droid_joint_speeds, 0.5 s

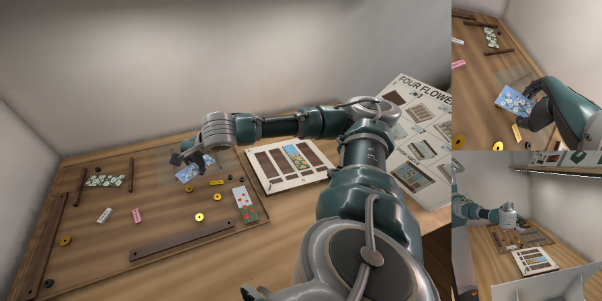R joints 79 73 -84 132 54 -68 60, 460 -197 113, -1 1 -100, 100 10 -1, 43, tips 15 15 124, 24 73 126, 6 73 125, -10 41 57, -22 41 52. Torso joints 638. Base. Head -38 46. Camera 116 -54 560, 55 -42 -72, -61 -79 0

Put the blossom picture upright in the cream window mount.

[0.05, 0.14, -0.06, 0.00, -0.14, -0.74, 1.13, 0.70, 0.000, 0.000, 0.000, 0.000, 0.000, 0.000, 0.000, 0.000, 0.000, -0.001, 0.005, -0.004, 0.000, 0.000, 0.000, -0.002, 0.000, 0.000, 0.000, 0.00, 0.00]
